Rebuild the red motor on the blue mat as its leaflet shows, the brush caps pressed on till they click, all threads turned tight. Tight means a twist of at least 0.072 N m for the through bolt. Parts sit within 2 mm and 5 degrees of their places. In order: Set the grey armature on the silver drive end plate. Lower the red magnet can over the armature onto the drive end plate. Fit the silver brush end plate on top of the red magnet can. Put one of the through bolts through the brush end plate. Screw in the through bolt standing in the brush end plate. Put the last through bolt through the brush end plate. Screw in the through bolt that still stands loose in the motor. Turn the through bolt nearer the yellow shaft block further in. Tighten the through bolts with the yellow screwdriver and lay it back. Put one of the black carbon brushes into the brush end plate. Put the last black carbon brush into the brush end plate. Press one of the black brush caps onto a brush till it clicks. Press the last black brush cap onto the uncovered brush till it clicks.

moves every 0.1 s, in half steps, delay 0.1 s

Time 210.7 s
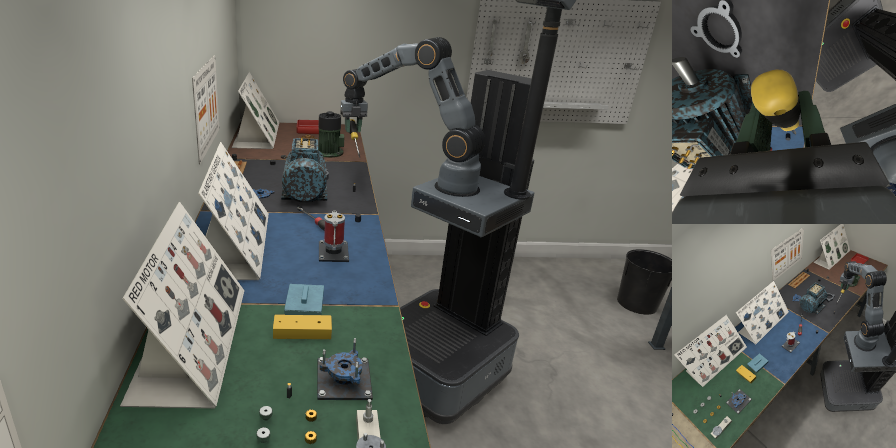C526 R521650763500600501598500519033e586567714

R488440419522482505500
R489446414522482505500
R489452412520480507500
R487460407521478510500
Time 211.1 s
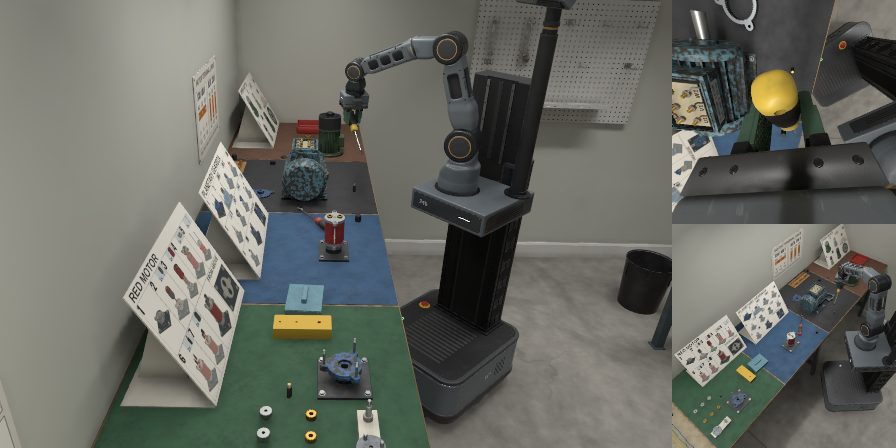C526 R518637745494598518595500532033e598562702

R487468405521476510500
R486476402521474510500
R483482399519474511500
R483488399518474513500
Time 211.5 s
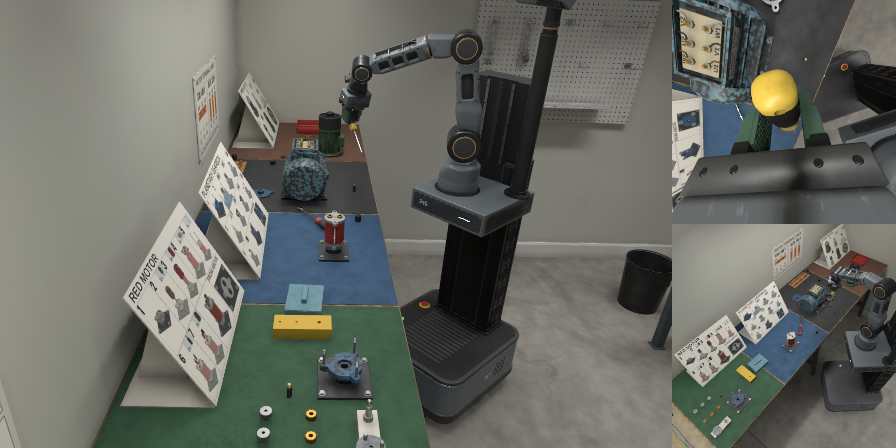C526 R515630720480592534586500552033e607560697

R485494398518472513500
R483496396517472514500
R482498395517472517500
R483498396517474517500
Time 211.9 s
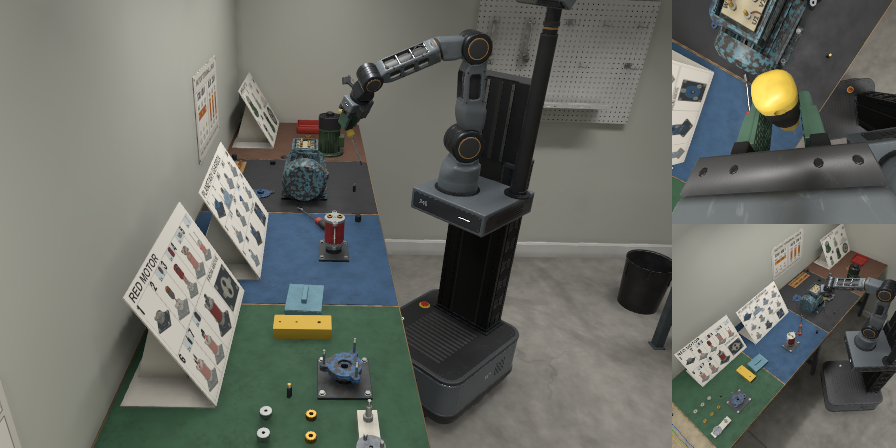C526 R511628700465585540575500567033e609560696

R483498396514474517500
R482498395514474517500
R483498394513474519500
R483496394512476520500
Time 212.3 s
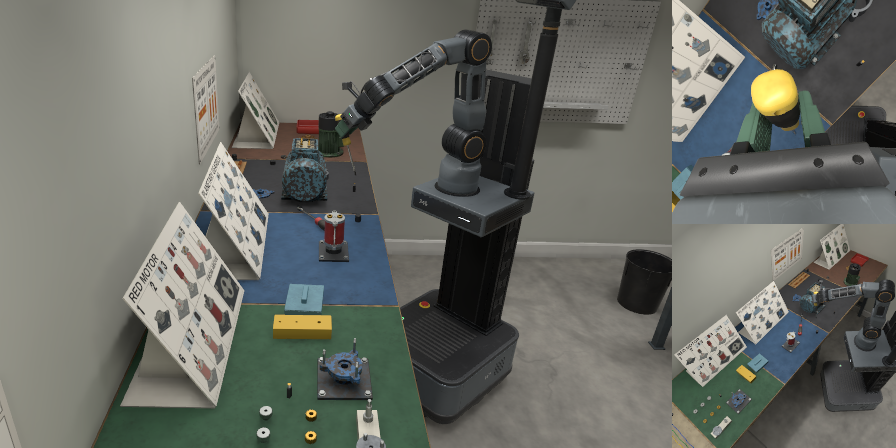C526 R508628676446573541560500580033e605561692

R484496395512478520500
R483498396512478520500
R482498395512480520500
R483496396510482522500
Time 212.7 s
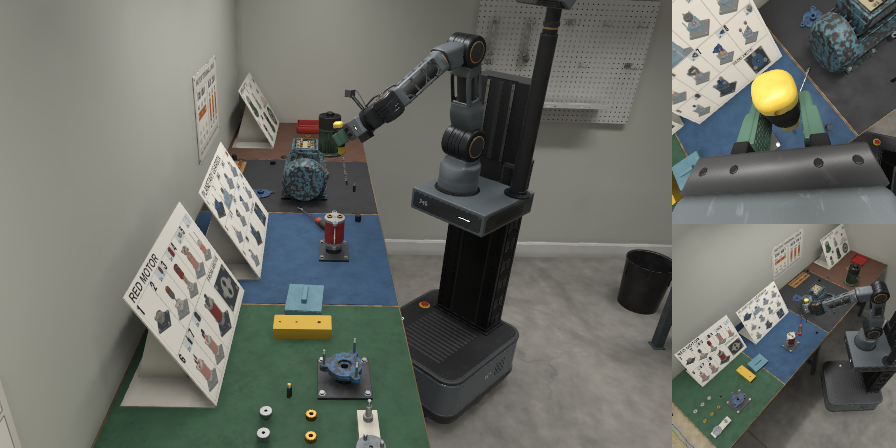C526 R504627652428560536545500589033e598563684

R484500402509484521500
R488514427505488515500
R492528454504494508500
R497532479
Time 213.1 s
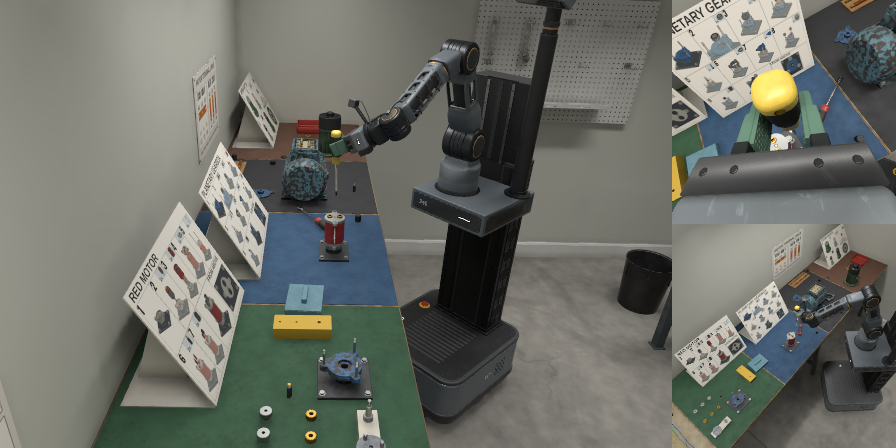C526 R501629633418547531536500593033e592567673

R500530494500498500500
R500518500
R499504502500500500500
hold
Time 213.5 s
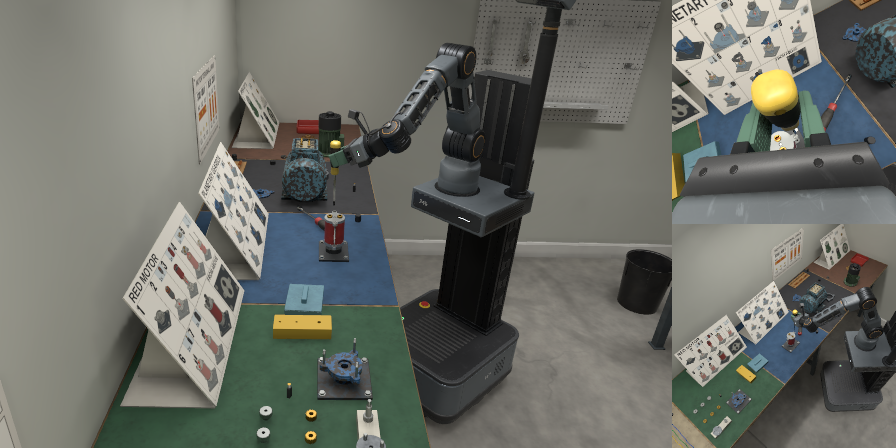C526 R501634632417546531535500594033e591568672

hold
R500500500500496500500
R500500500500490500500
R500498500502480501500
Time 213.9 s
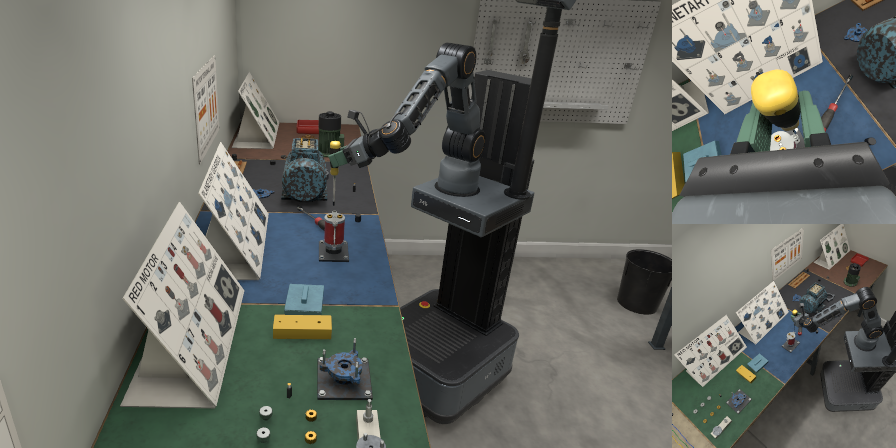C526 R501634632416547528531500595033e592567673

R498498499502472501500
R500500497500468500500
R498502496499464502500
R498500496499464502500
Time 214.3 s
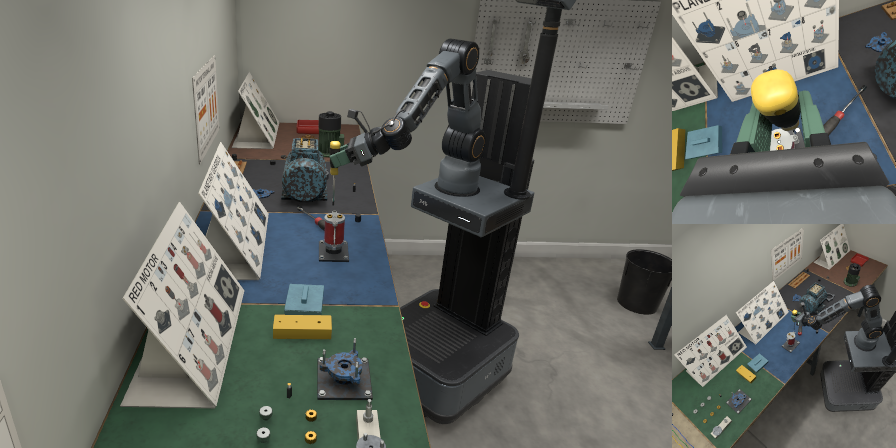C526 R500634631411545504504500600033e595564678

R498498496500464500500
R501500496502466501500
R503500497500470503500
R501500498499478502500
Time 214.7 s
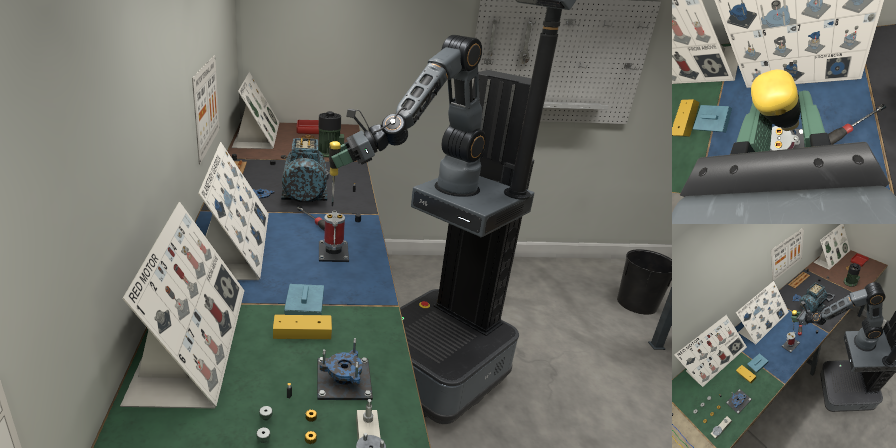C526 R500634630412544484482500598033e598563684

R500500500500486500500
hold
hold
R501500498
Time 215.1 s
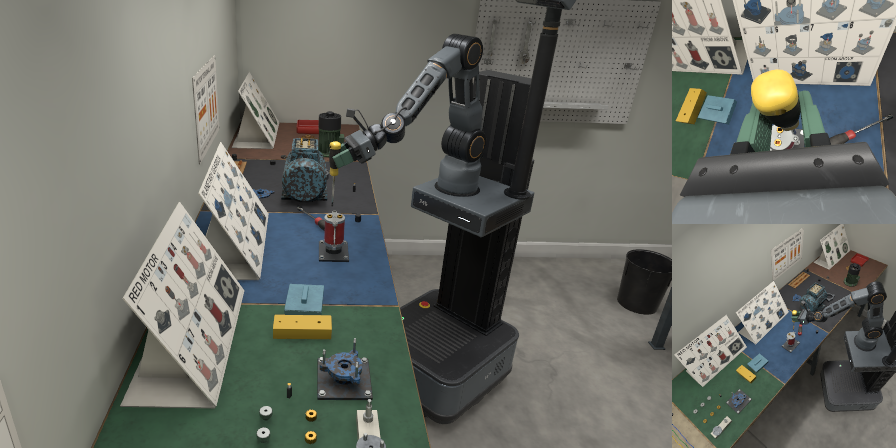C526 R500634630413544478476500597033e598563685

R504502501
R507504501
R509506502
R509506502
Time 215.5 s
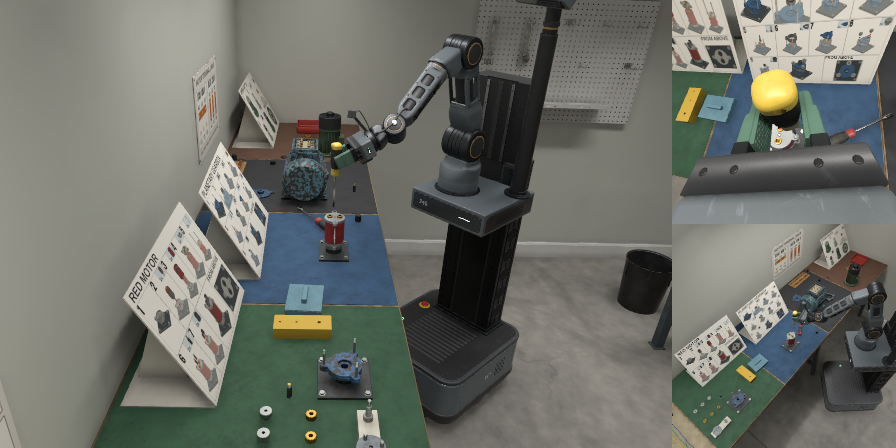C526 R502635630413544479476500597033e598562685

R504504501
R501504498
R500506500
R500504500
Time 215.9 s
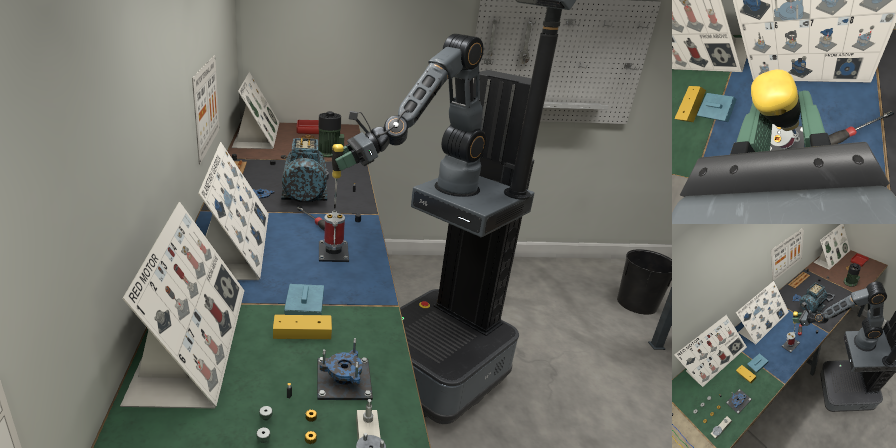C526 R502636630413544479476500597033e598563685

R500504500
R498504499
R500504500
R500504500
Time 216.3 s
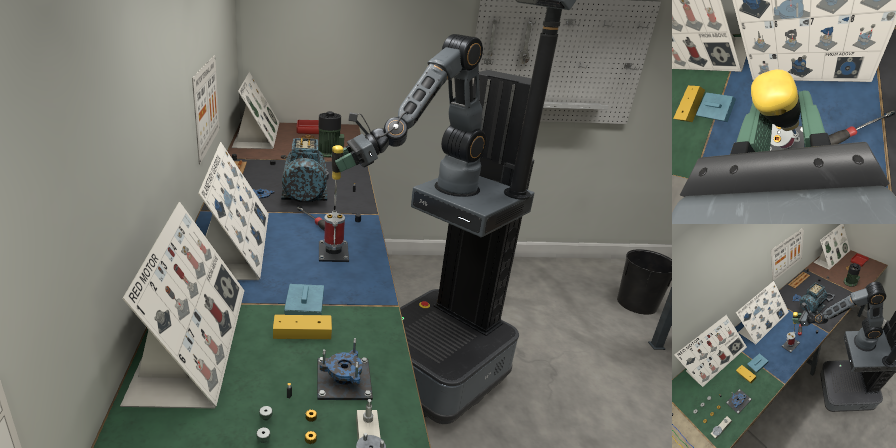C526 R502637630413544479476500597033e598563684

R500504500
R498504499
R500504500
R500504500
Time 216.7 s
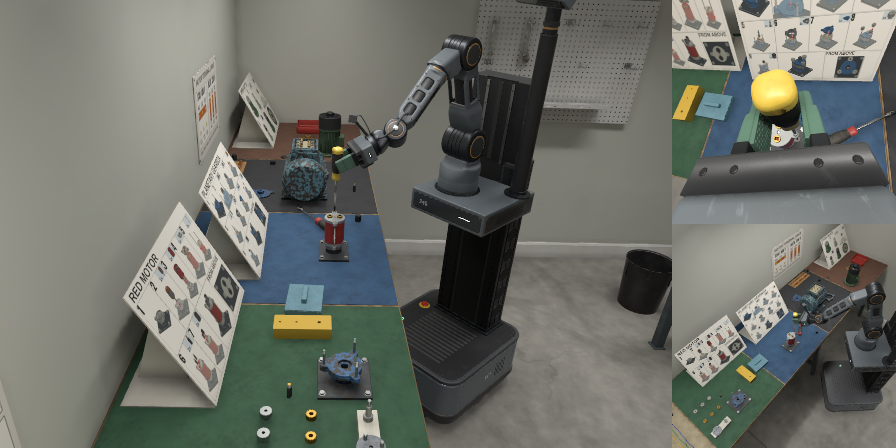C526 R502638630413544479476500597033e597563684

R500506500
R500500500
hold
hold
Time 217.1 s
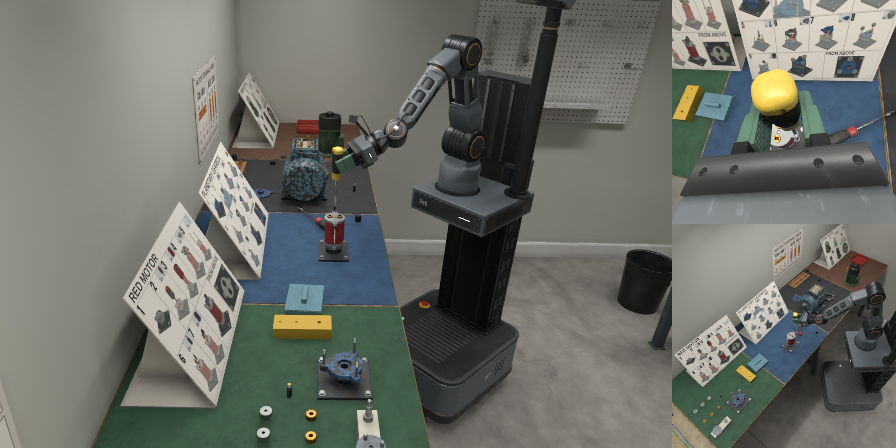C526 R502638630413544479476500597033e597563684

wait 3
R500502500
R500506500
R497506500500504500500
R497506500501510498500
R498506499501514498500
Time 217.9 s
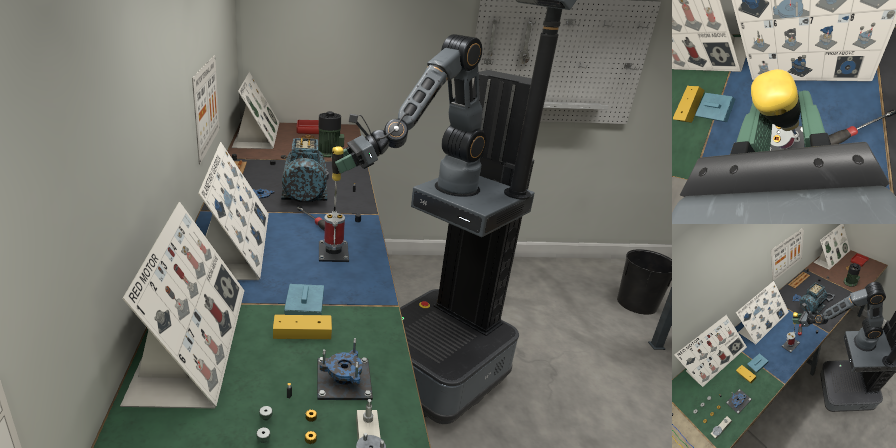C526 R502638630412544480478500598033e597563683

R500506500500514500500
R499506502500512500500
R499504502500512500500
R499504502500514500500
